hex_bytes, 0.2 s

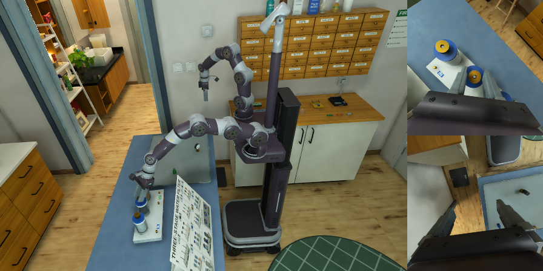R -35 815 1607, 0 100 0, 3 0 -100, 94. L -386 947 800, -41 85 -34, -64 0 77, 36. Base. Camera 1111, -4 59 81, 100 6 0

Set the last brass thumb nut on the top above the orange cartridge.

80080080080080080000080987C74E7D47FF84A9D3800800800
